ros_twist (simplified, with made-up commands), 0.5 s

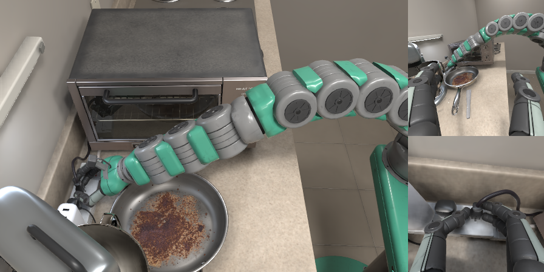R 926 85 962, 83 9 -55, 19 -97 13, 17, tips 0 -17 144, 12 16 146, -12 17 144. L 400 384 1163, 46 -88 -7, -87 -44 -22, 126, tips 0 75 145, 12 -74 147, -12 -74 147. Camera 565 481 1684, 10 -64 -76, -99 -17 1

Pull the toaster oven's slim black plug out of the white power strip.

right_twist: {linear: {x: 0.002, y: -0.008, z: 0.006}, angular: {x: 0.47, y: 0.06, z: -0.09}}
right_gripper: {position: 0.000}
right_thumb: {thumb_x: 0.000, thumb_y: 0.000, thumb_z: 0.000}
right_index: {index_x: 0.000, index_y: 0.000, index_z: 0.000}
right_middle: {middle_x: 0.000, middle_y: 0.000, middle_z: 0.000}
left_twist: {linear: {x: 0.000, y: 0.000, z: 0.000}, angular: {x: 0.00, y: 0.00, z: 0.00}}
left_gripper: {position: 0.126}
left_thumb: {thumb_x: 0.000, thumb_y: 0.000, thumb_z: 0.000}
left_index: {index_x: 0.000, index_y: 0.000, index_z: 0.000}
left_middle: {middle_x: 0.000, middle_y: 0.000, middle_z: 0.000}
